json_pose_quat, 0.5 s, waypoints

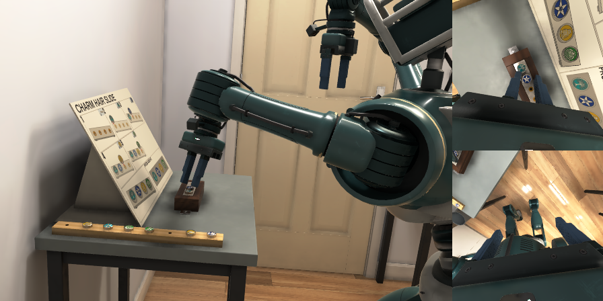R 270 -101 1127, 0 0 -100, 0 -100 0, 110. L 525 144 860, 2 39 -92, 100 -4 1, 27. Base. Camera -107 899 1178, 56 -80 -23, -81 -58 7
{"right": {"position": [0.270, -0.101, 1.127], "rotation": [0.001, -1.000, 0.000, 0.000], "gripper": 0.110}, "left": {"position": [0.525, 0.144, 0.860], "rotation": [0.135, -0.707, -0.679, -0.147], "gripper": 0.027}, "base": [0.000, 0.000, 0.000]}

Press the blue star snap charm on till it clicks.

{"right": {"rotation": [0.000, -1.000, 0.000, 0.000]}, "left": {"position": [0.526, 0.144, 0.861], "rotation": [-0.002, -0.659, -0.752, -0.004], "gripper": 0.013}}
